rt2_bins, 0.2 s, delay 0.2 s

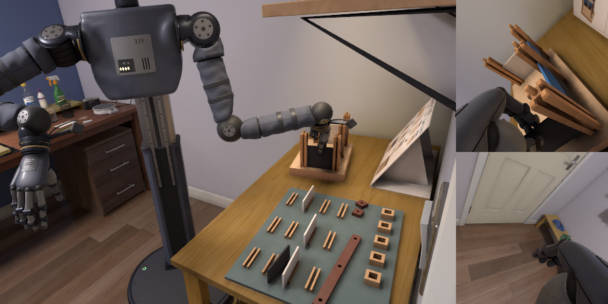R 483 -208 253, 0 0 -100, 100 0 0, 96, tips 15 -12 123, 21 106 124, 4 106 125, -13 107 122, -28 104 102. L 89 630 124, -14 -9 -99, 86 -51 -8, 2, tips 16 -37 124, 24 -54 126, 7 -55 125, -10 -42 59, -22 -41 54. Base. Camera 1176 178 664, -90 7 -42, 12 99 -9

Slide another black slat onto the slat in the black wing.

0 128 128 128 128 128 128 0 128 128 128 128 128 128 128 128 128 128 128 128 128 128 128 128 128 131 128 128 128 235 129 131 128 128 125 128 128 125 128 128 128 128 128 128 128 128 128 128
